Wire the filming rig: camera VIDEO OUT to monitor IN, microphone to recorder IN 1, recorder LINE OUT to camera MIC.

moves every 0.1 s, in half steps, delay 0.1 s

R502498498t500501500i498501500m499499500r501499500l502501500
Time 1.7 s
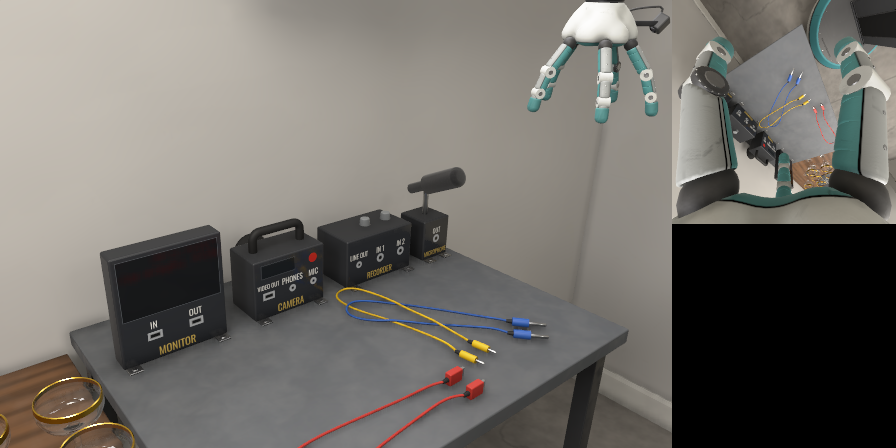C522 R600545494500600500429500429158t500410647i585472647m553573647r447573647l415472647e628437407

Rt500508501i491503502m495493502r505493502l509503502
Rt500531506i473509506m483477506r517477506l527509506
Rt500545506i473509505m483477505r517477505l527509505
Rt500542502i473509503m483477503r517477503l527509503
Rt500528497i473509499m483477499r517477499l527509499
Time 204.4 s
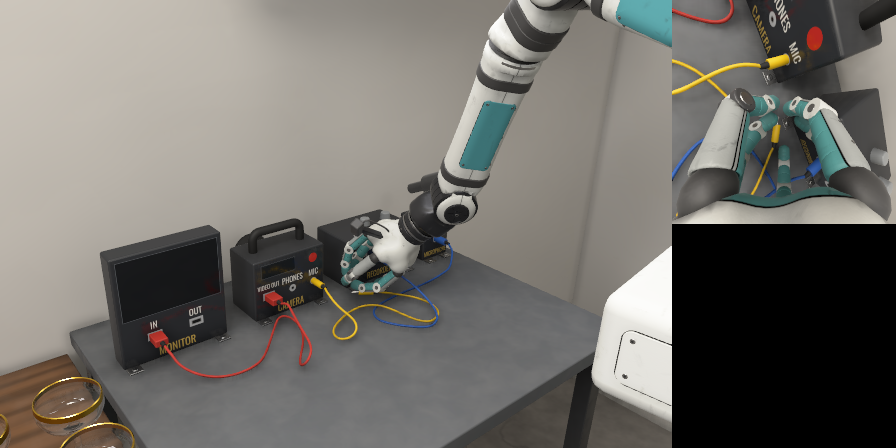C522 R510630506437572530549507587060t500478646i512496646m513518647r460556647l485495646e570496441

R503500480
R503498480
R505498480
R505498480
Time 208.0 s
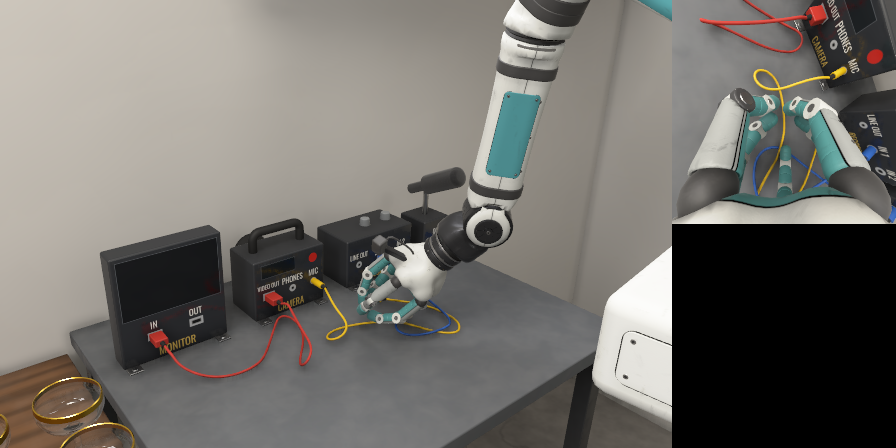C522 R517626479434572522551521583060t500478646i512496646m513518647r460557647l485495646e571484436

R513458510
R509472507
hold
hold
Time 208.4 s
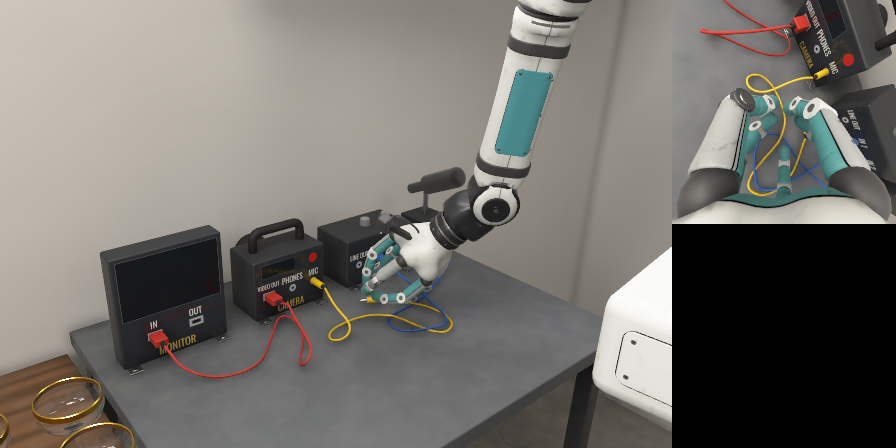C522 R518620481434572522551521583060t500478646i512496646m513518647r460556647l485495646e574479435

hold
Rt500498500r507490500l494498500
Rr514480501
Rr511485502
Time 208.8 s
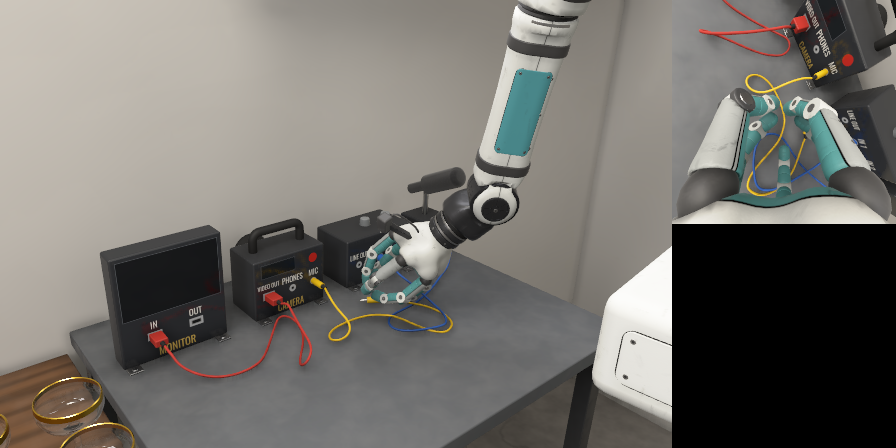C522 R518620481434572522551521583057t500477646i512496646m513518647r463552647l483494646e573479435

Rr509487502
Rr509487501
Rr510486500
Rr511485498
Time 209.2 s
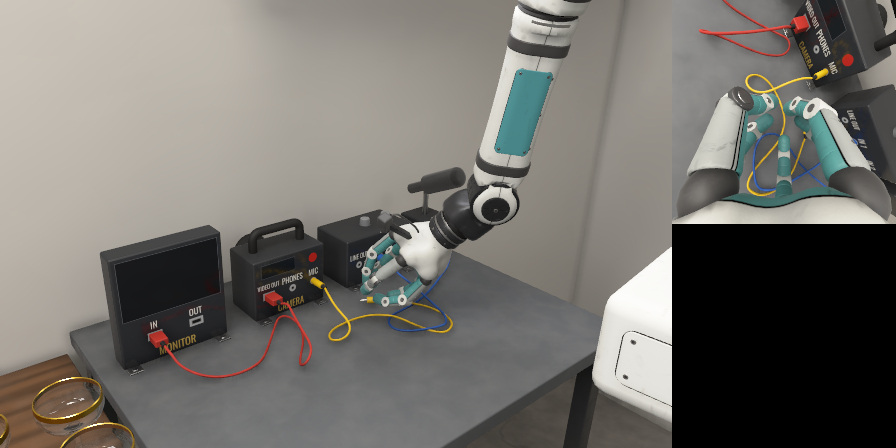C522 R518620481434572522551521583043t500476646i512496646m513518647r475534649l479493646e573479435

Rr510487497
hold
hold
R508498517500492500500
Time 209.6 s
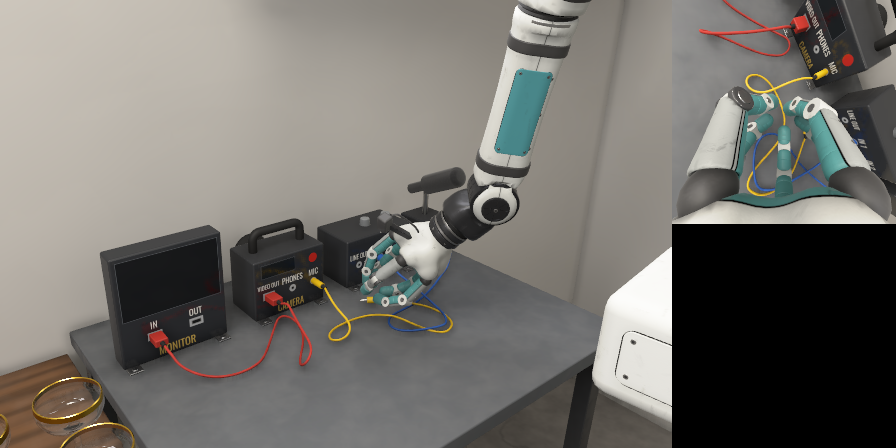C522 R518620481434572522551521583031t500476646i512496646m513518647r486520647l479493646e573479435

R513498538500484498500
R521500557498478498500r500499500
R525504568499474496500
R529510570501474496500
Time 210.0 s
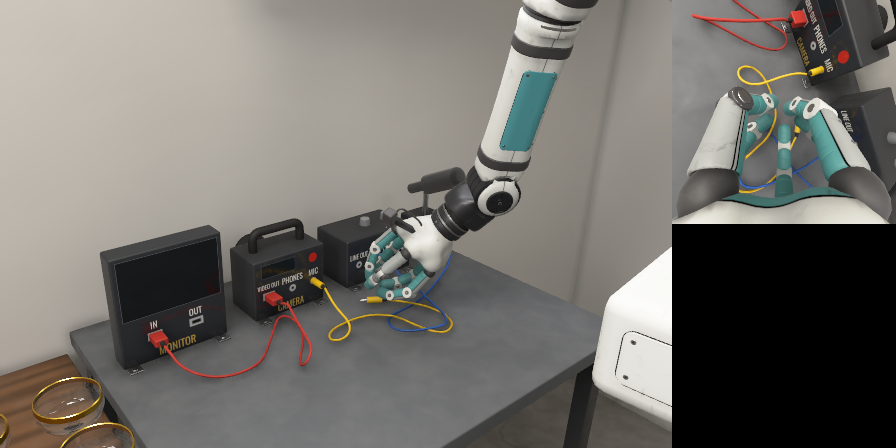C522 R521620490433573513540521589030t500476646i512496646m513518647r487518646l479493646e579484440

R526512566501474496500
R521510553501480496500
R515508538501486496500
R508504517500492498500
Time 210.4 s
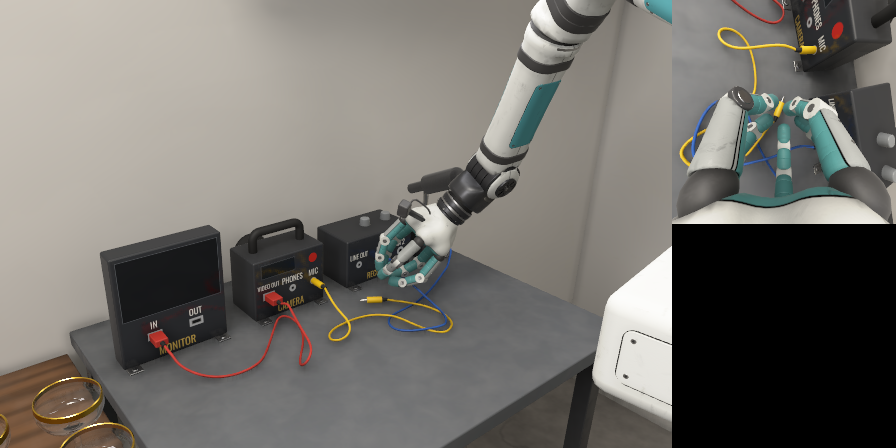C522 R526623503434575502526520595030t500476646i512496646m513518647r487518646l479493646e583493445

hold
hold
hold
hold
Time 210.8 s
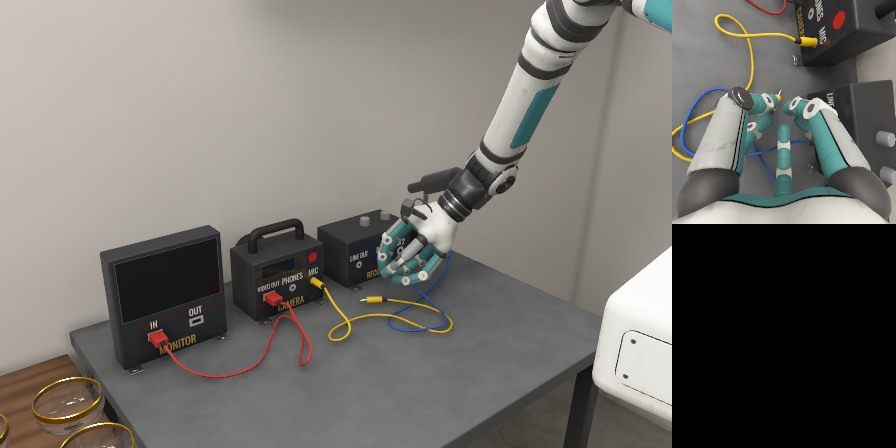C522 R526624504434575500523520595030t500476646i512496646m513518647r487518646l479493646e583494445

R490512499500498500500
R480526499500496500500
R474536499500494500500
R476536501500494500500
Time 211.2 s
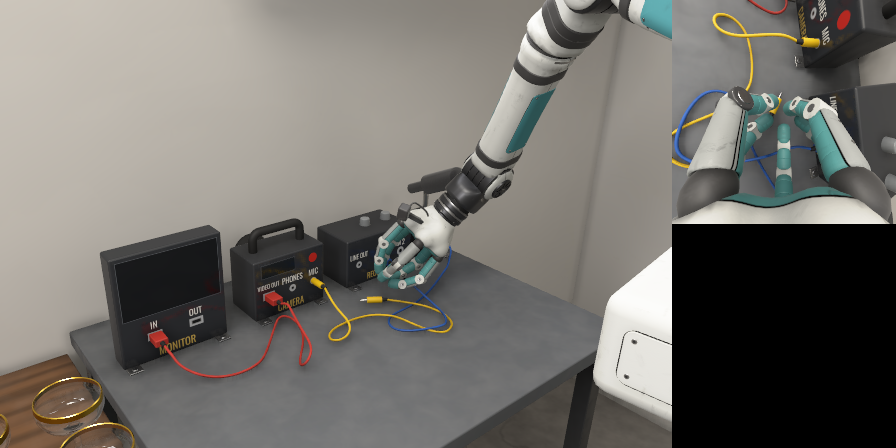C522 R523627504434575499522520595030t500476646i512496646m513518647r487518646l479493646e581500446

R482530500
R488522498
R494518497502500500500
R498514498
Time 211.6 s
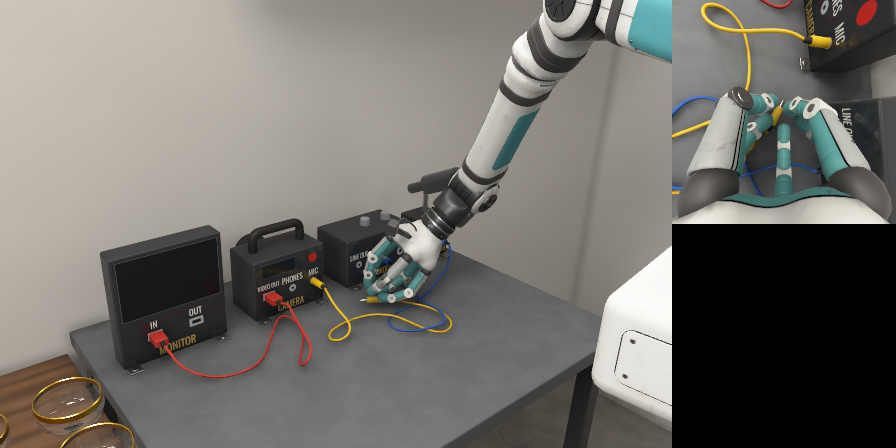C522 R520634504434575497519520596030t500476646i512496646m513518647r487518646l479493646e579506447

R500508498
R500502500
Rl499501501
Rr499501501l498502501
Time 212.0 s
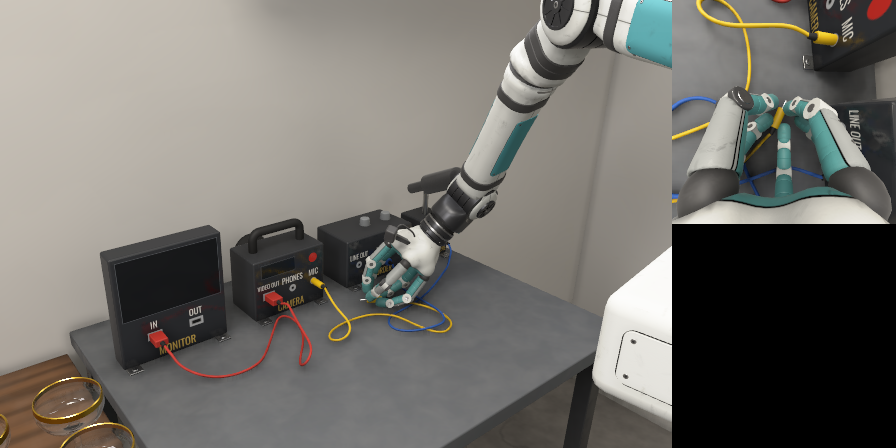C522 R519636504434575498519520596029t500476646i512496646m513518647r488517646l480492646e579507447

Rr498502502
Rr497502502l496503501
Rr502496502l504505501
R500500498r506490499l510507499
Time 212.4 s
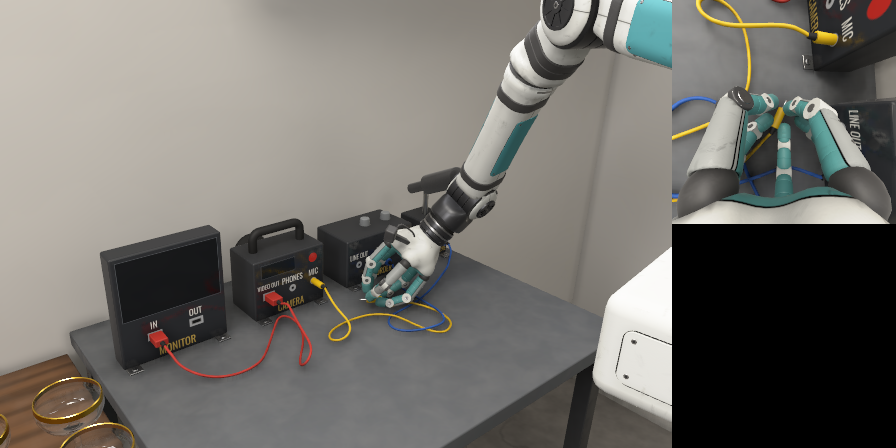C522 R519636504434575498519520596029t500476646i512496646m513518647r487518647l479493647e579507447

Rr506490499l510507499
Rr506487497l511507498
Rr503485495l511508496
Rr499485493l509509494
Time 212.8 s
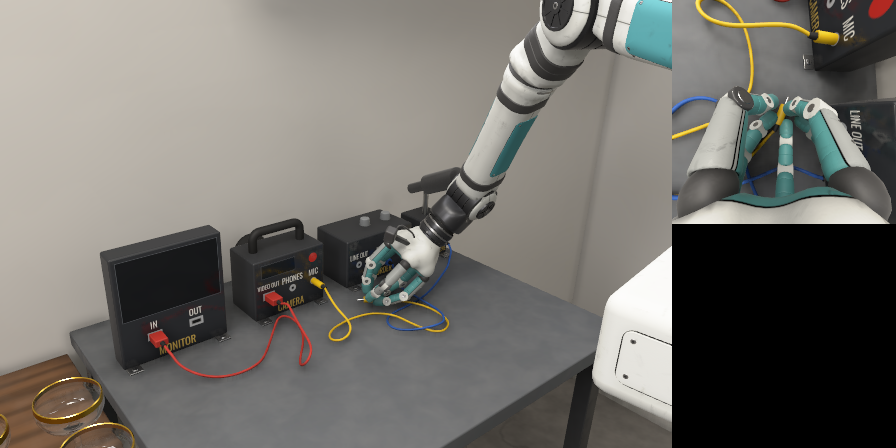C522 R519636504434575498519520596025t500476646i512496646m513518647r495514649l486494649e579507447

Rr491489495l503510495
Rr482495498l493511497
Rr478498499l488513498
hold
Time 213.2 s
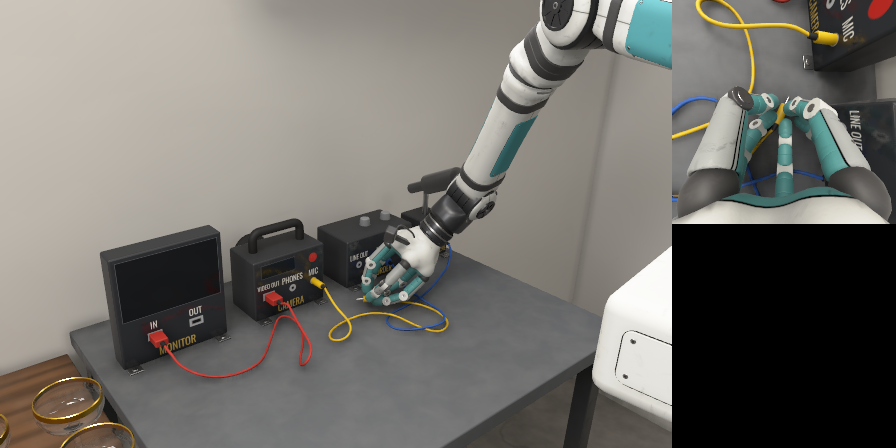C522 R519636504434575498519520596027t500476646i512496646m513518647r489514647l482493648e579507447

hold
hold
hold
hold
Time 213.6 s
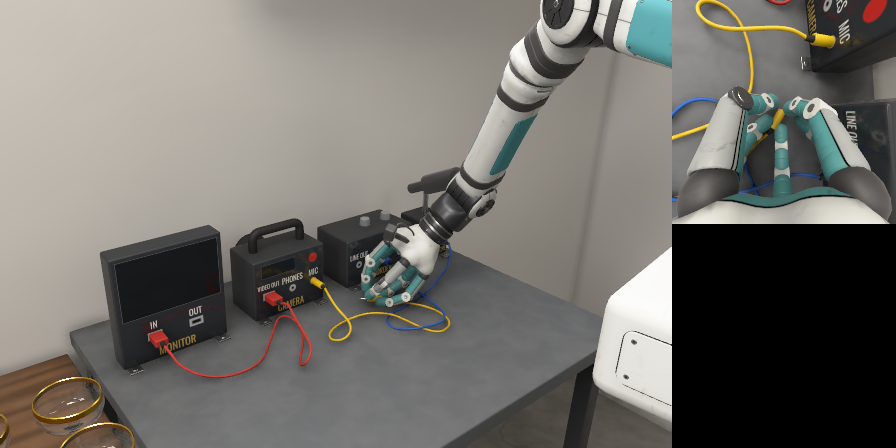C522 R519635504434575498519520596031t500476646i512496646m513518647r483516647l477495647e579506447

hold
hold
R503492496
R501478496
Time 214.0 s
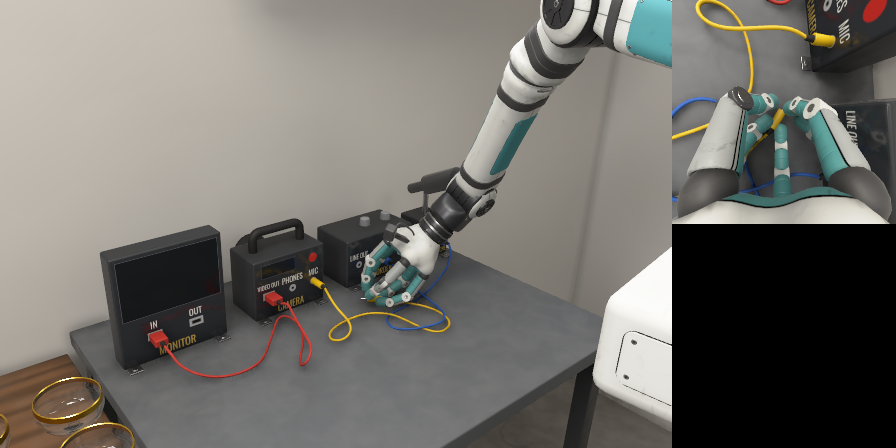C522 R519634504434575498519520596032t500476646i512496646m513518647r481517647l475495648e579506447

R501470496
R499470496
R501480496
hold
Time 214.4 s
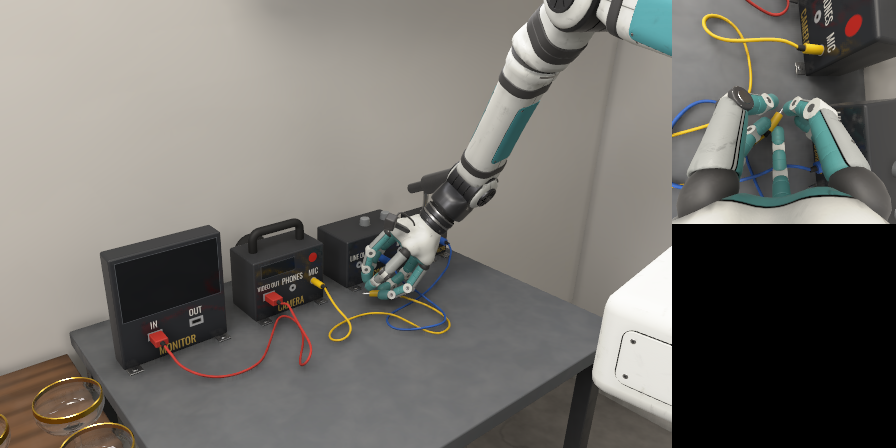C522 R519629504434575498519520596035t500476646i512496646m513518647r476518648l472497649e579501446

hold
R500498500
R500494498
R503482496500508500500
R505466495500516502500
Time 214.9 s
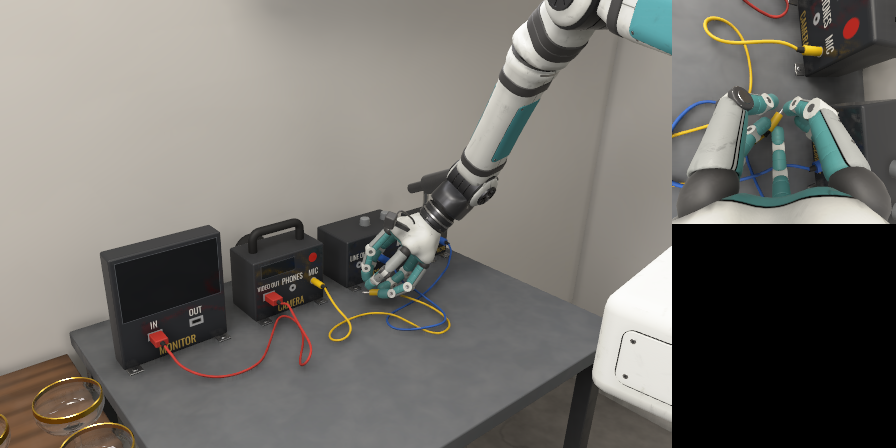C522 R519629504434575498520520596035t500476646i512496646m513518647r476518648l472497649e579499445

R505456495500520502500
R506454497500522502500
R504456499500526502500
R504462503500528500500
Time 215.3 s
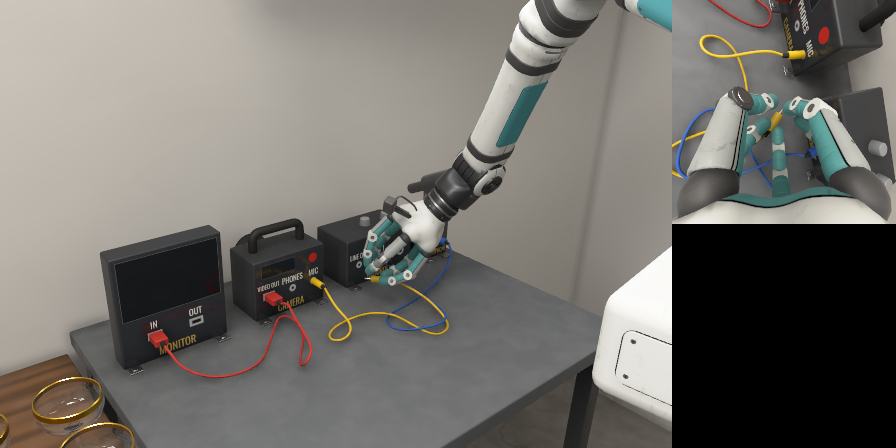C522 R520620504434574508534521592035t500476646i512496646m513518647r476518648l472497649e579489442

R501466506500528500500
R499470510502528502500
R498472514502530502500
R500472514500530502500
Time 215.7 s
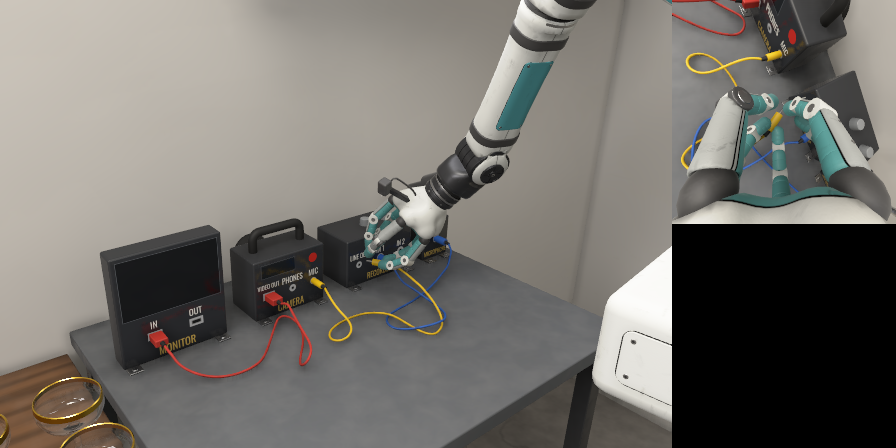C522 R520613506436574523553521582035t500476646i512496646m513518647r476518648l472497649e578481438

R500472514500530502500
R498472514502530502500
R498474514502530500500
R496474516502530500500
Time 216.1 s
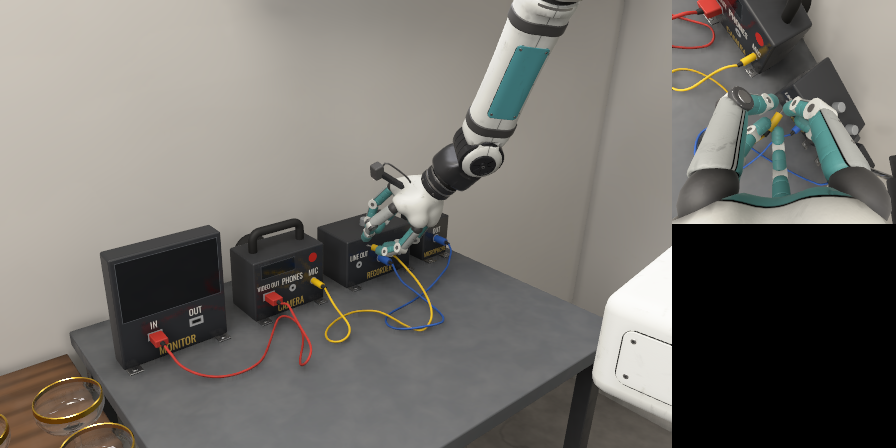C522 R520608510442573537570521568035t500476646i512496646m513518647r475518648l472497649e576476434

R493480519502528502500
R489486525502526502500
R484494530500524500500
R481498534500524500500
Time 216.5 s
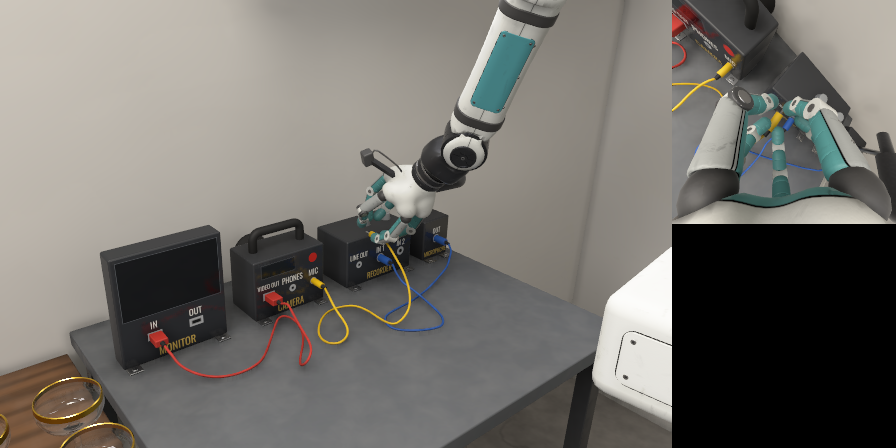C522 R518604515450572548582522553035t500476646i512496646m513518647r475518648l472497649e573476432

R484500530502520500500
R485500524502516500500
R492500515500510500500
hold
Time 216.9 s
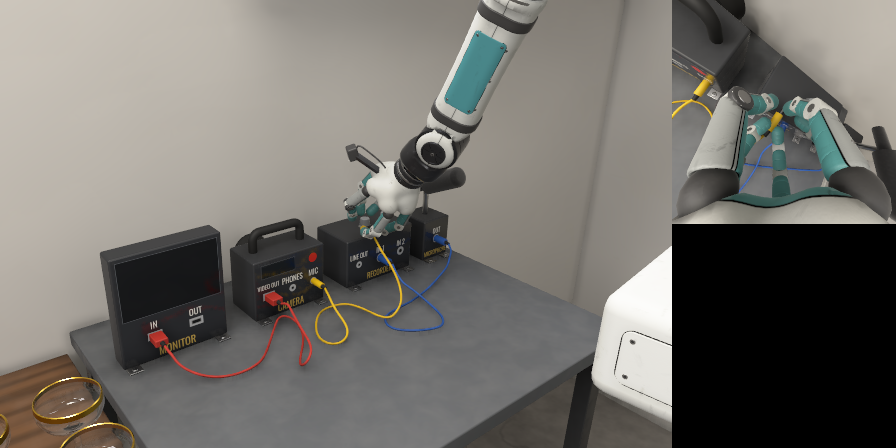C522 R514605522457572555588521541035t500476646i512496646m513518647r475518648l472497649e569478432

hold
hold
hold
R500500500502494502500
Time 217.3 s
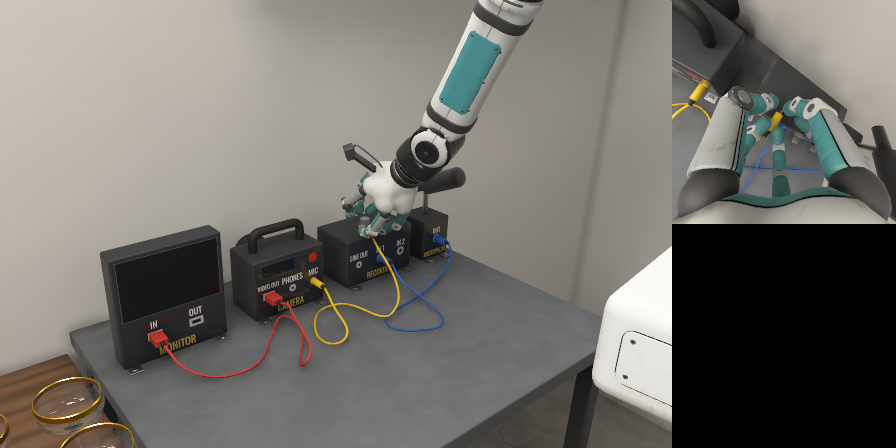C522 R514605522457572555589521541035t500476646i512496646m513518647r475518648l472497649e569478432

R498504502502488502500
R500508502500484500500
R500508502500484500500
R500510500500490500500
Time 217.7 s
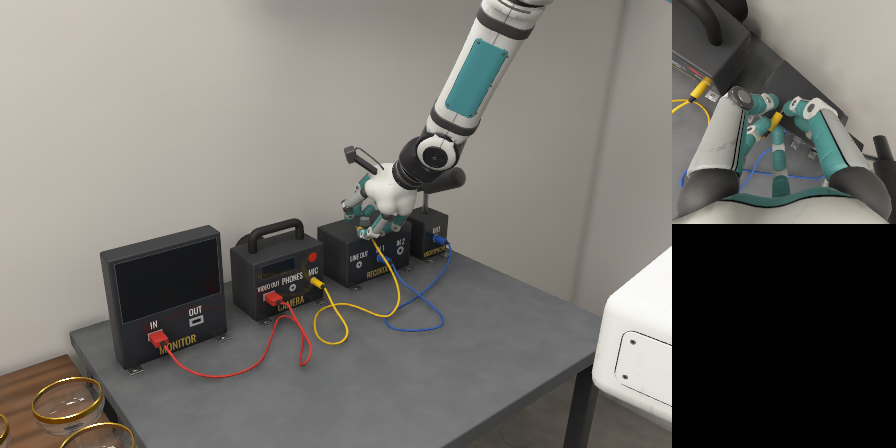C522 R513606522452571551584522550035t500476646i512496646m513518647r475518648l472497649e571481434

R500510498500494500500
R500510498
R500510500
R498510502
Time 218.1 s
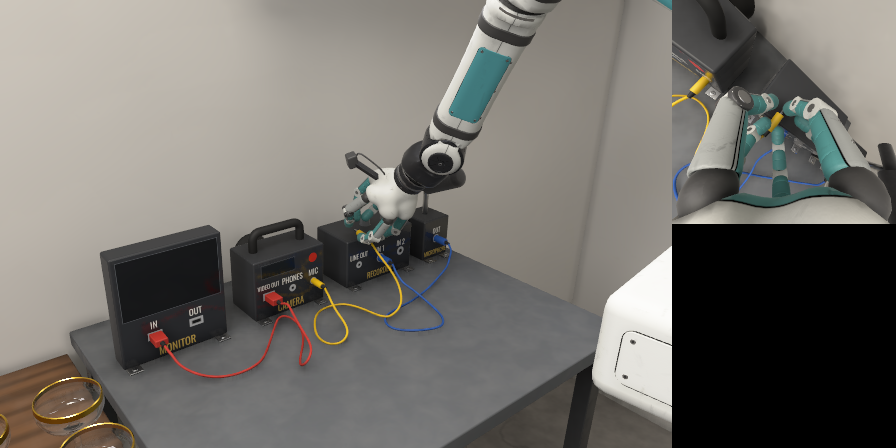C522 R513609522450572549583522552035t500476646i512496646m513518647r476518648l472497649e571483436

R497510504
hold
hold
hold
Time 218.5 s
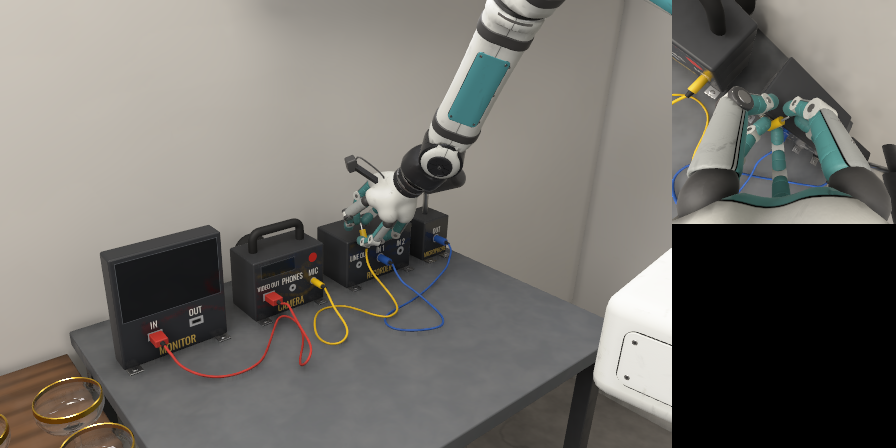C522 R513610523451572549583522552036t500476646i512496646m513518647r473518648l472497649e570484436

hold
hold
hold
hold
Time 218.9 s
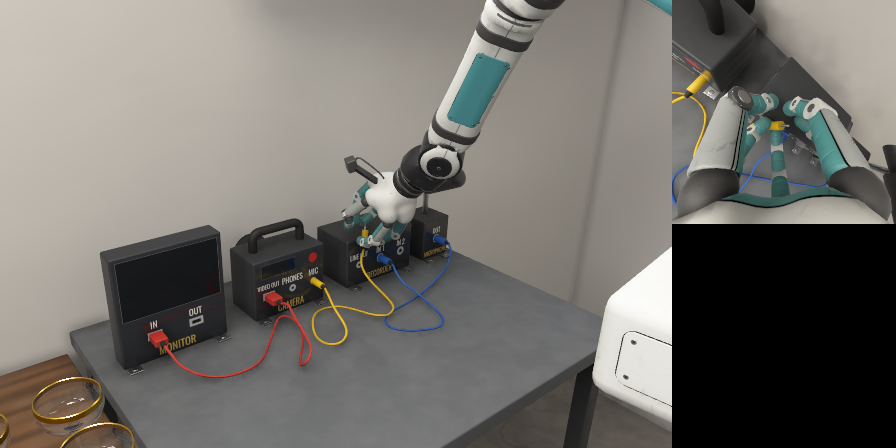C522 R513610523450572549583522552037t500476646i512496646m513518647r472518649l472497649e570484436

hold
hold
hold
hold
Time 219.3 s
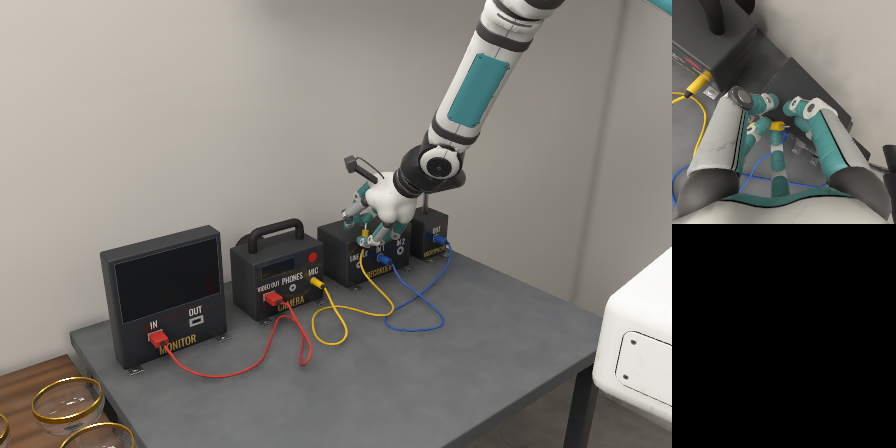C522 R513610523450572549583522552037t500476646i512496646m513518647r472518649l472497649e570484436

hold
hold
hold
hold
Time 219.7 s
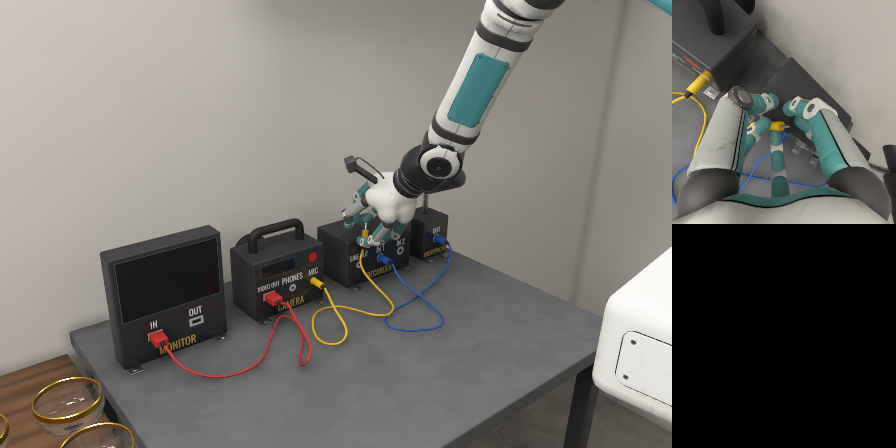C522 R513610523450572549583522552037t500476646i512496646m513518647r472518649l472497649e570484436

hold
hold
hold
hold
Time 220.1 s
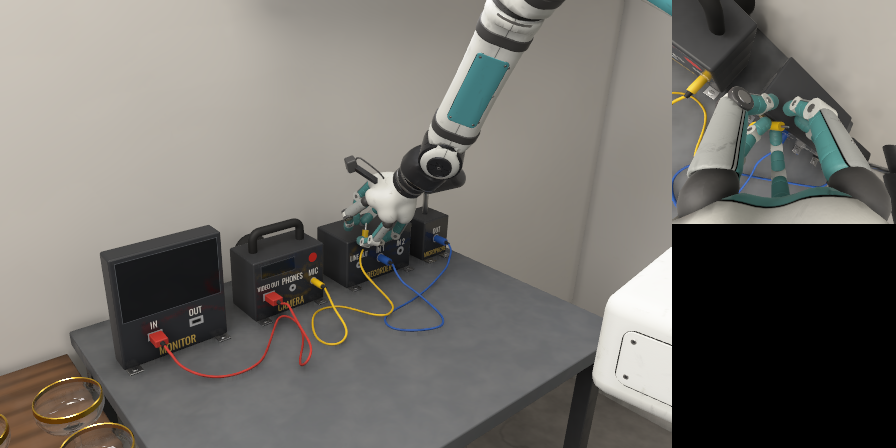C522 R513610523450572549583522552037t500476646i512496646m513518647r472518649l472497649e570484436

R498492500
R498486502
R497484504
R495486505
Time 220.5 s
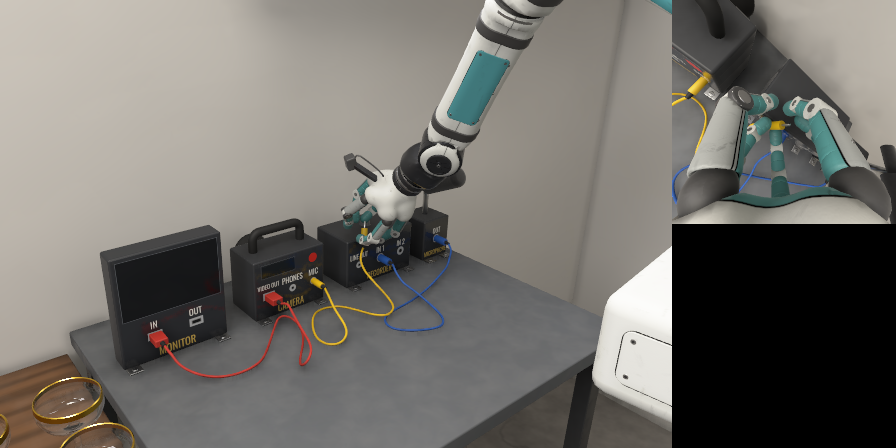C522 R513609523450572549583522552038t500476646i512496646m513518647r472519649l472497649e570483436

R493490507
R492492511
R490494513
R488496515
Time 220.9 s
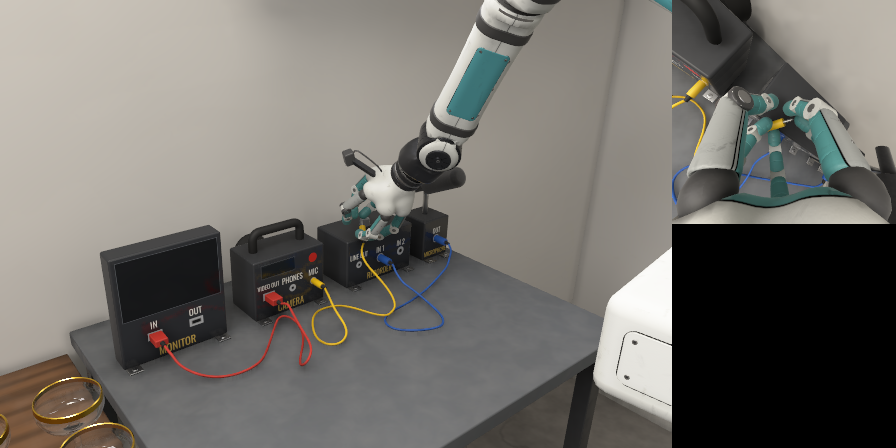C522 R512607525451572549583521552040t500476646i512496646m513518647r466518648l475498647e570483436

R486500514r508493497l500505499
R484502514r511494498l500502501
Rr513495498l500499501
R489500511r516496499l499497502
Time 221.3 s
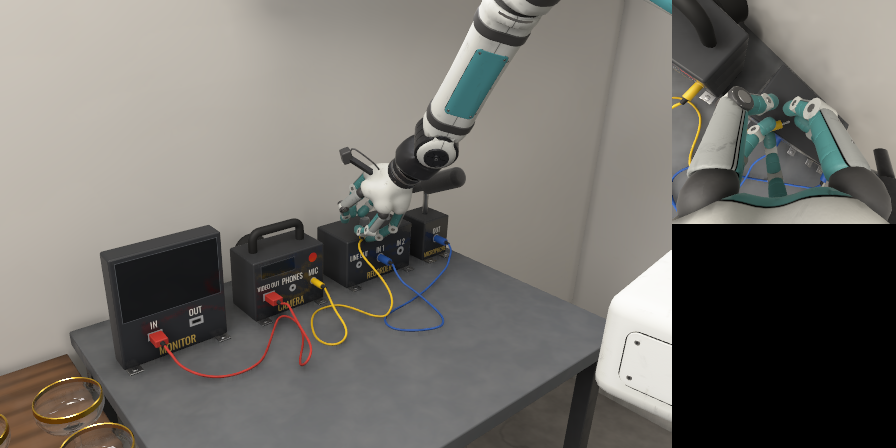C522 R511608526452573548583521551044t500476646i512496646m513518647r460516647l478499647e570484436

Rr517498500l499496502
Rr514494498l505502498
Rr514494498l506504498
hold
